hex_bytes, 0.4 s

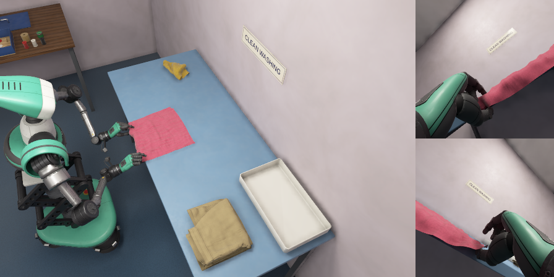R -342 1501 1073, 83 41 38, 38 -91 17, 20, tips 15 23 124, 15 72 125, 7 44 74, -10 40 66, -21 39 59. L -453 1532 1317, 82 41 38, -38 91 -18, 17, tips 15 -26 124, 14 -72 126, 6 -43 69, -10 -41 62, -21 -40 55. Base. Camera 2320, 2 77 63, 100 -2 0

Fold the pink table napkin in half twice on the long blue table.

800800800800800800CB38008008008008008008008008008008008008008008007D07C376D7467ED808B9B7FF86180A7FB7A580780180C82780181182B804809827800800800
